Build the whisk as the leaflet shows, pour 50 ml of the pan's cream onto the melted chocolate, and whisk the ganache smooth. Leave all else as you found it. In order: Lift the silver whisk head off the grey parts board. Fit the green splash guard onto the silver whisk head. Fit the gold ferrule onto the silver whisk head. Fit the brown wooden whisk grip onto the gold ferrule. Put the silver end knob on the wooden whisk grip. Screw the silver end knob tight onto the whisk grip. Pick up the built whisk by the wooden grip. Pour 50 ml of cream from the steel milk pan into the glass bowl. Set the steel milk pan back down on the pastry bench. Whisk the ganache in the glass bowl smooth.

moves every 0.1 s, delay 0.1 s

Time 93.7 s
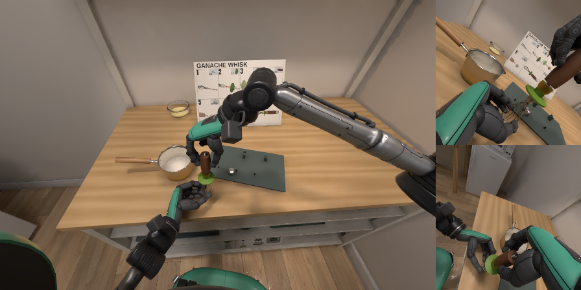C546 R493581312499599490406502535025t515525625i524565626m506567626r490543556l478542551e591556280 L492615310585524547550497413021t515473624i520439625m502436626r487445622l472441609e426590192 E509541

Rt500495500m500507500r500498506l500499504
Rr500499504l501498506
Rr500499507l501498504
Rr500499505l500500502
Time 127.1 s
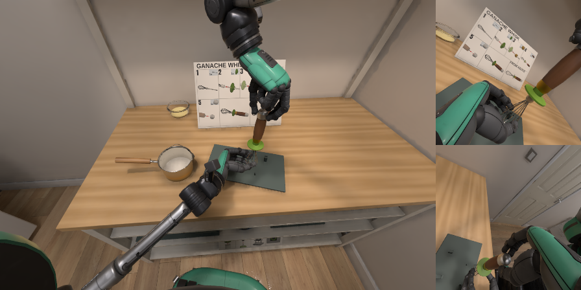C546 R529556331496600498589502454027t515524625i525567626m507566625r490543557l478541552e560493280 L528600328594524524525499403020t515473624i520439625m503436626r487445621l472441609e426605238 E509541

R501499499501460501500i499505500m500505500r500498506l500499503
R501499500501453501500r500499505l501498504e523484484
R500499500502450501500r500500504l501498503
R500500499502449502500t500501500r500500502l501499503
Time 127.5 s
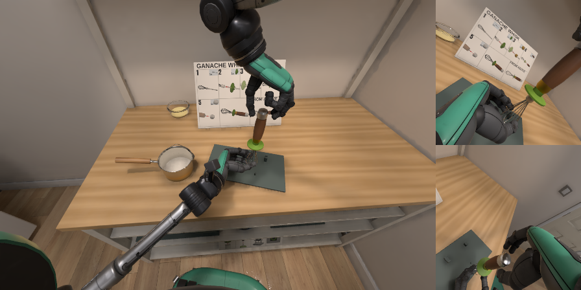C546 R529556331496600497599504516038t515520624i524574625m507573625r490540563l479539556e570488274 L528600328594524524525498403020t515473624i520439625m503436626r487445621l472441609e426605238 E509541

R500500499501449502500r500500502e540495482
R500499500501450502500
R500500500502450502500l500500501
R500501500502450502500r500500501e546514481
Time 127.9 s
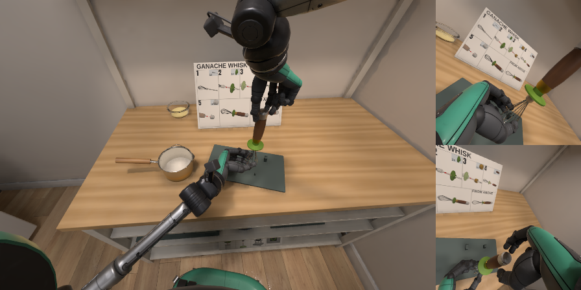C546 R529556331496600497559505580037t515521624i524574626m507573625r490540565l479539559e589489267 L528601329594524524525499403020t515473624i520439625m503436626r487445621l472441609e426605238 E509541

R501500500502449502500
R501500499501449502500
R501500500501451502500e536530488
R500500500501452502500
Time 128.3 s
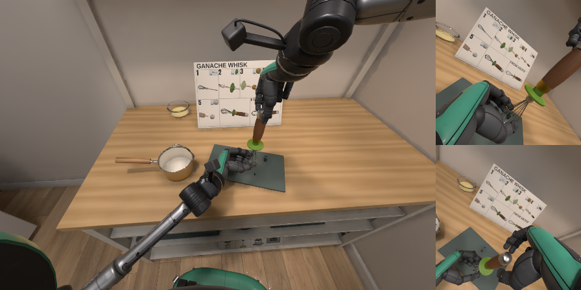C546 R528556330497600497487502599037t515521624i524574626m507573625r490540566l479539559e606499260 L528601329594524524525499403020t515473624i520439625m503436626r487445621l472441609e426605238 E509541

R500500500501452502500
R500500501501453503500e516544508
R500501501500453503500
R501502501500451502500 Lt500475492m502517491
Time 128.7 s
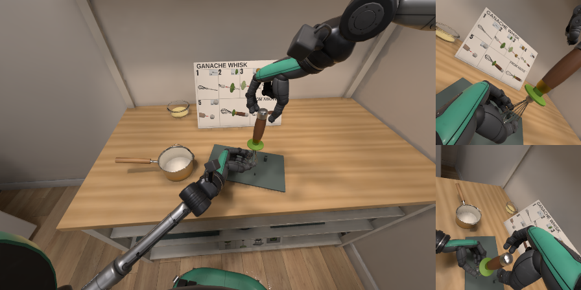C546 R528556330497600499425499566037t515521624i524574626m507573625r490540566l479539559e612514263 L528600328594524524525498403020t515473624i520439625m503436626r487445621l472441609e426605238 E509541

R500500501500449502500
R500500500500449502500
R499500499500449503500
R499500499500448502500e465510532
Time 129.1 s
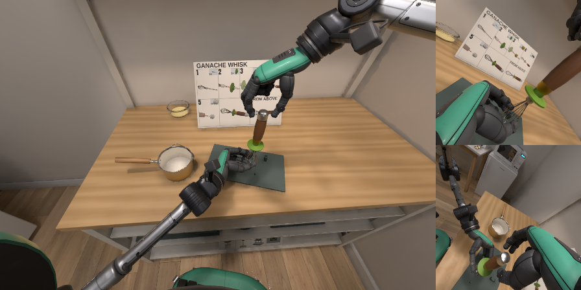C546 R529556331497600499400497497037t515521624i524574626m507573625r490540566l479539559e604524274 L528600328594524524525499403020t514473624i520439625m505436626r487444622l472441609e426605238 E509541

R499500500500448501500
R499500500500449501500e454497529
R499500499500453501500
R499499499500459501500e461494517 Lt503474492i500511497m500516491r500500501
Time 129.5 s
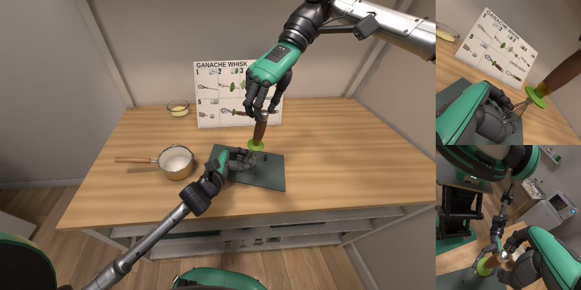C546 R529556331496600499430496429037t515521624i524574626m507573625r490540566l479539559e587524285 L528600328594524524525499403020t513473624i520439625m505436626r487444622l472441609e426605237 E509541

R500501499499472500500
R500500499499488499500
Lr500497501
hold
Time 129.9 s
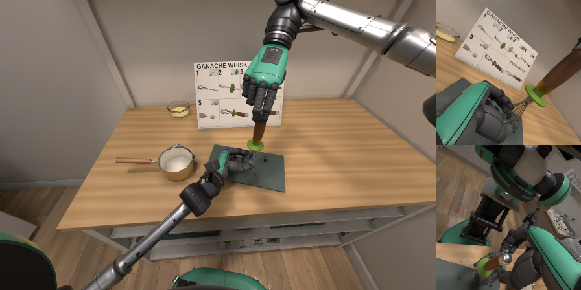C546 R529556331496600498457496410037t515521624i524574626m507573625r490540566l479539559e580523288 L528601329594524524525498403021t515473624i520439626m505436626r487445622l472441609e426605237 E509541

Ri500499500
Rt500504500i500495500m500495500 Li500512496r500499500
Ri500495500
R500499500t500504500i500494500m500495500
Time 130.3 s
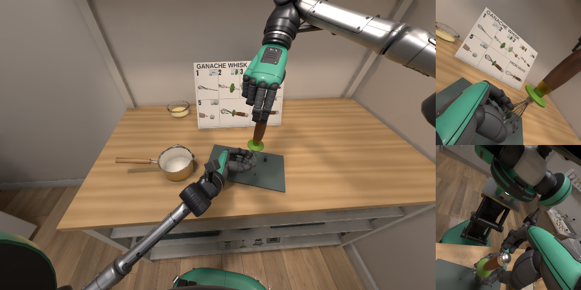C546 R529556331496600498457496410033t515523624i524571626m507570625r490540566l479539559e580523288 L528601329594524524525499403020t514473624i520439625m505436626r487444621l472441609e426605238 E509541

Rt500503500i500494500m500495500
Rt500503500i500494500m500495500
Rt500503500i500494500m500495500
Rt499504500i500494500m500495500
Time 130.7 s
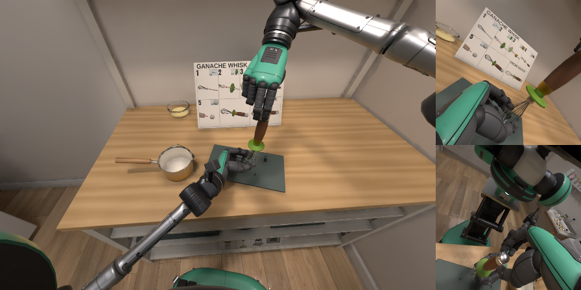C546 R529556331496600497457496410022t516526624i524564626m507564625r490540566l479539559e580523288 L528601329594524524525499403020t514473624i521439625m505436626r487444621l472441609e426605238 E509541

Rt499499500i500499499m500495500
Ri500500499m500495500
Rt500499500m500495500
Rm500495500
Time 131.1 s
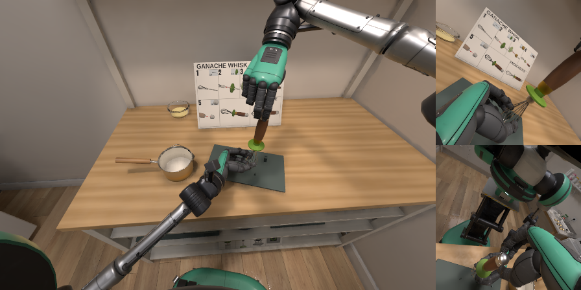C546 R529556331496600497457496410019t515526624i524562625m507558625r490540566l479539559e580523288 L528601329594524524525498403020t515473624i521439625m505436626r487444621l472441609e426605238 E509541

Rm500495500
Rt500505499i500499500m499498499
Rt501511498i499497499m499498498r500500498l500501498
Rt501512498i499496499m499497498r500500497l501500497
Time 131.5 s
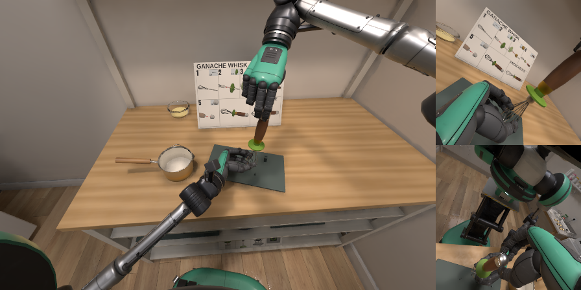C546 R529556331496600497457496410016t515527624i524562625m506555625r490540566l479539559e580523288 L528601329594524524525498403020t515473624i521439625m505436626r487444621l472441609e426605238 E509541

Rm500496498l501501497
Rt500510497i499494498m500494497r500500497l501501497
Rt500512497i499493498r500500497 Lt503474491
Rr500500497l500500498
Rt500513496i499492498m500493497r500500497l500500498
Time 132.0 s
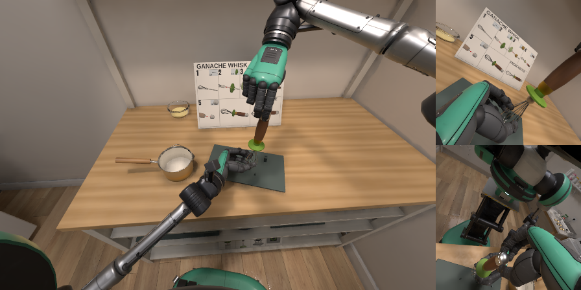C546 R529556331496600497457496410014t515529624i524562625m506555625r490540561l479540555e580523288 L528601329594524524525499403020t515473624i521439625m505436626r487444621l472441609e426605238 E509541

Rl500500498
R500500499500509500500r500501497l500501498
R500500499500524499500
R501500500499538499500t501515496m499493497l500501499e535501484
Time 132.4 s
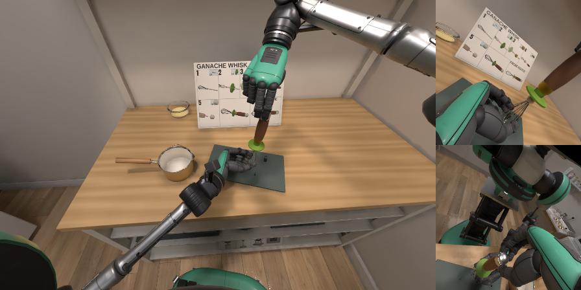C546 R529556330496600498448496415014t514528624i524561625m507555625r490541558l479540552e585524286 L528601329594524524525499403020t515473624i521439625m505436626r487444621l472441609e426605237 E509541

R501500500499548499500t503517495i498492497m499492496r499501499l500501499
R501500499498553499500t503519494m499491495e546497471
R500499499498554499500t503520494i498491497r499501499
R500500499499554499500m499491496r500501499
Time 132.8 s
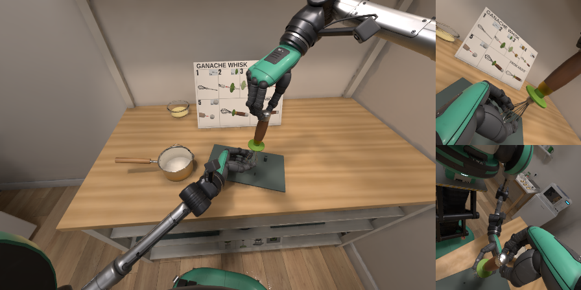C546 R529556331497600497405496470014t514528624i523560625m507555625r490542557l478542551e602522275 L528601329594524524525499403020t514473624i521439625m505436626r487444621l472441609e426605237 E509541

R500500499499554499500t504520494e531486466
R500500499499553499500
R500500499499552499500e513474474
R500500500499551499500e503466479
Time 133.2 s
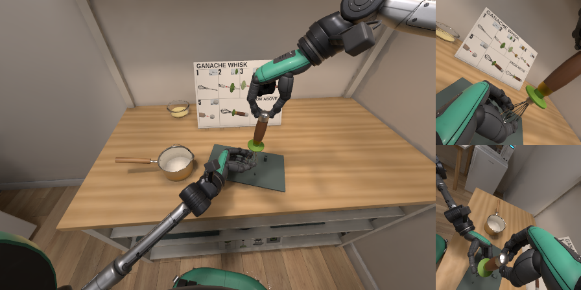C546 R529556330497600497412498547014t514528624i523560625m506554625r490543556l478542551e612514263 L528600328594524524525499403020t514473624i521439625m505436626r487443621l472441609e426605237 E509541

R500500500499549498500 Lt505474491m500517490
R499500499499548498500
R499500500499549498500
R500500500499551498500e470467508
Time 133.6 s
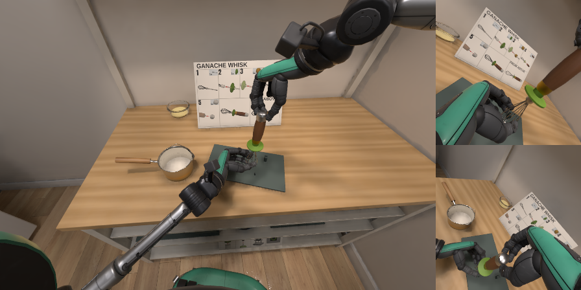C546 R529556330496600497465501594012t514529624i524561625m506552624r490543556l478542551e607501260 L528600328594523524525499403020t515473624i521439625m505436626r487443621l472441609e426605237 E509541

R500500500499552497500i498489496m500495497
R500500500499553497500e455472517
R500500500499554497500
R499499500498554497500e448484520
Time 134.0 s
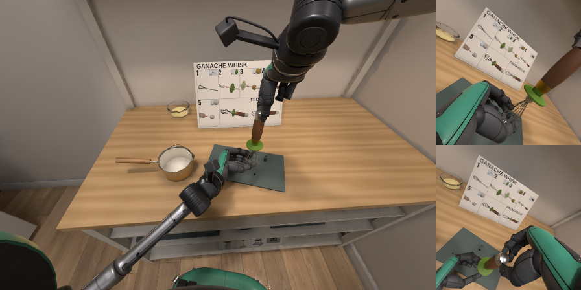C546 R529556331495600498541504591012t514529624i524561625m507553624r490543556l478542551e590490266 L528601329594523524525499403020t516473624i521439625m505436626r487443622l472441609e426605237 E509541

R499500500498554498500
R499500500498554498500e453499519
R500500499498554497500
R500500499497554497500e459507516
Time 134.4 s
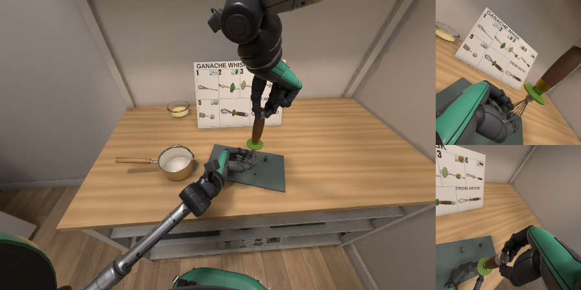C546 R529556331495600498594505533012t515530624i524561625m507553624r490543556l478542551e571488274 L528600328594523524525498403020t517473624i521438625m505437626r487443621l472441609e426605237 E509541

R499500500497553498500
R499499500498551498500
R499500499498546499500e482516513
R500500499499537499500 Lt501475492
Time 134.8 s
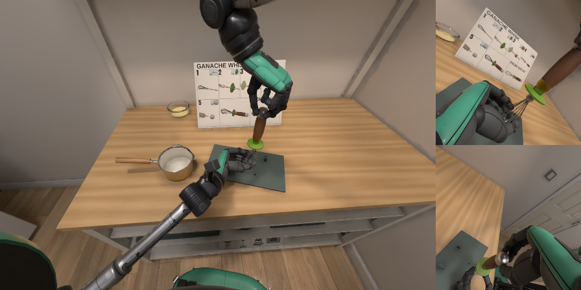C546 R529556330496600498590502457012t515530624i524562625m507552624r490543556l478542551e559494280 L528600328594523524525498403020t517473624i521438625m505437626r487443621l472441609e426605237 E509541

R500500500499520499500
Rt503515496i498489497m499497499
Rt502512497i498491497m499498500
hold
